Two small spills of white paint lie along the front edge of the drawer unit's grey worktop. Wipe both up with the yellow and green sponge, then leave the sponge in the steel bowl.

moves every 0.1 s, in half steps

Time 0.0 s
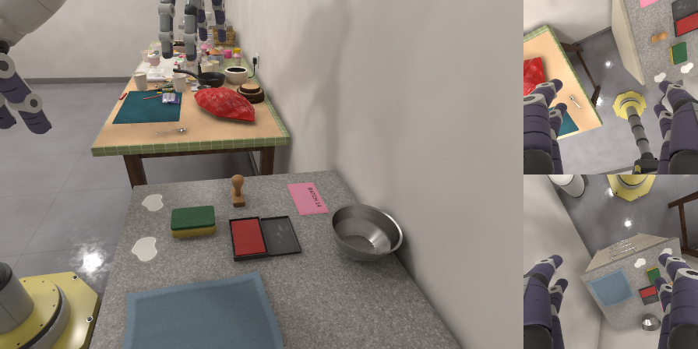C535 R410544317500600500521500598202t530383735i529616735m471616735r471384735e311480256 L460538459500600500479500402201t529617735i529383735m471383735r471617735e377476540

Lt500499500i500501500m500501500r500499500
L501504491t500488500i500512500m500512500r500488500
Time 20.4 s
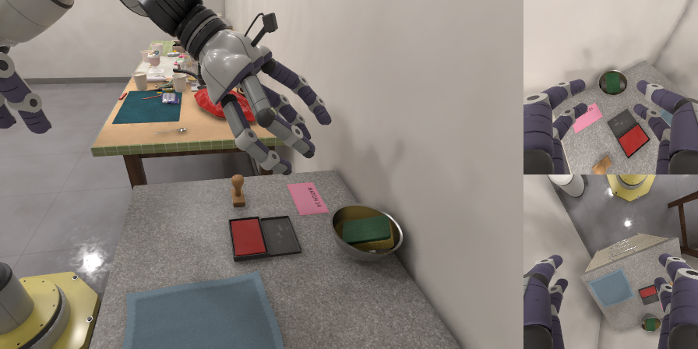C535 R409544317500600500521500598202t530383735i529616735m471616735r471384735e310480256 L521564374572562470462501408109t529568734i529433734m471433734r471568734e393490493

hold
hold
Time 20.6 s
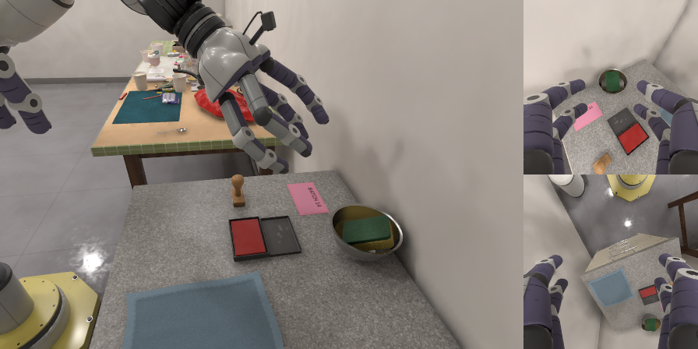C535 R409544317500600500521500598202t530383735i529616735m471616735r471384735e311480256 L520564374572563470461500408109t529568734i529433734m471433734r471568734e393490494

L500500500
hold
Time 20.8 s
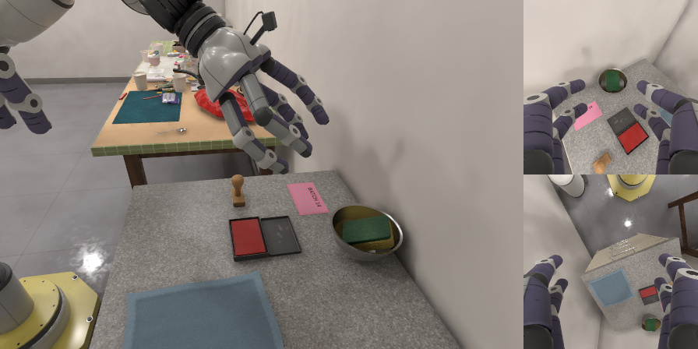C535 R410544317500600500521500598202t530383735i529616735m471616735r471384735e311480256 L520564374571563470461500408109t529568734i529433734m471433734r471568734e393490494

hold
hold
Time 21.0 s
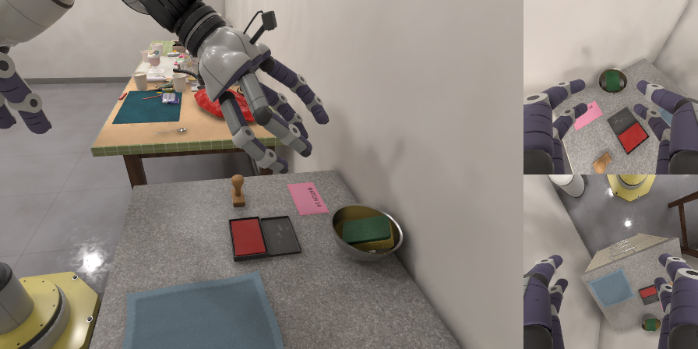C535 R410544317500600500521500598202t530383735i529616735m471616735r471384735e311480256 L520564374571563470461500408109t529568734i529433734m471433734r471568734e393490494

hold
hold
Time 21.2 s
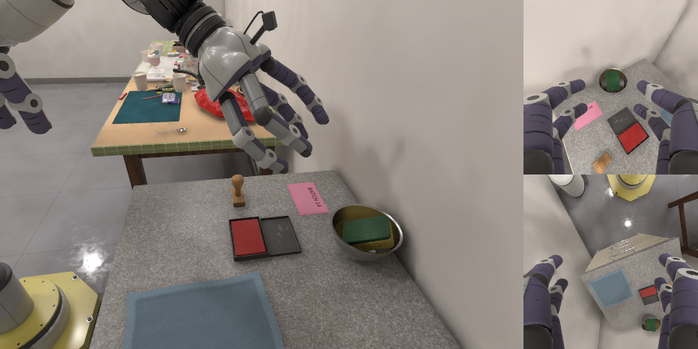C535 R410544317500600500521500598202t530383735i529616735m471616735r471384735e311480256 L520564374571563470461500408109t529568734i529433734m471433734r471568734e393490494

hold
hold
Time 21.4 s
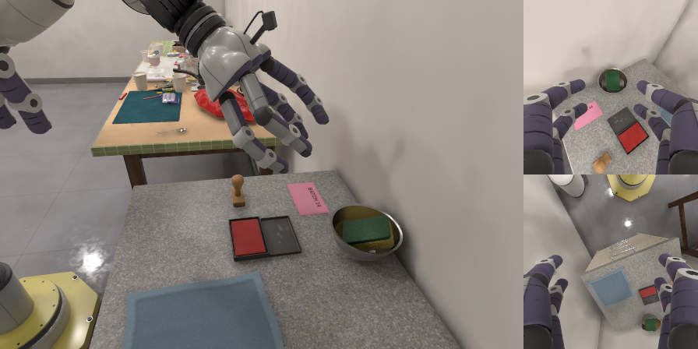C535 R410544317500600500521500598202t530383735i529616735m471616735r471384735e311480256 L520564374571563470461500408109t529568734i529433734m471433734r471568734e393490494

hold
hold
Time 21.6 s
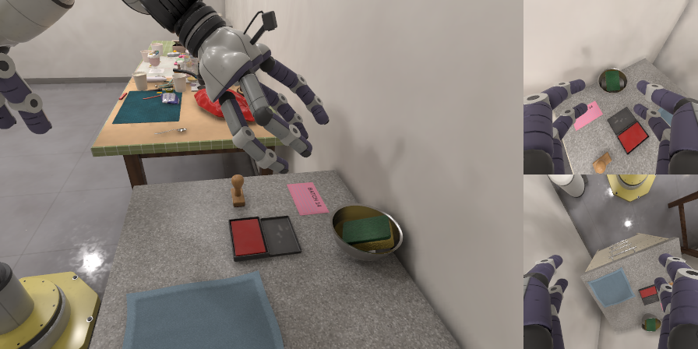C535 R410544317500600500521500598202t530383735i529616735m471616735r471384735e311480256 L520564374571563470461500408109t529568734i529433734m471433734r471568734e393490494

hold
hold
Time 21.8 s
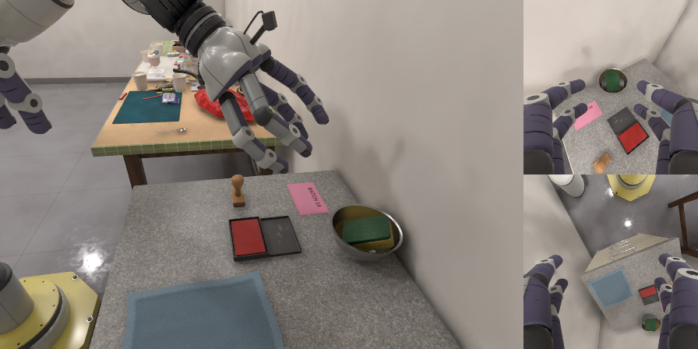C535 R410544317500600500521500598202t530383735i529616735m471616735r471384735e311480256 L520564374571563470461500408109t529568734i529433734m471433734r471568734e393490494

hold
hold
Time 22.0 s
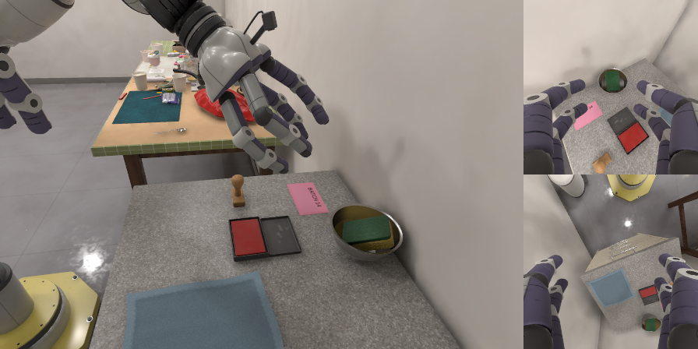C535 R410544317500600500521500598202t530383735i529616735m471616735r471384735e311480256 L520564374571563470461500408109t529568734i529433734m471433734r471568734e393490494

done
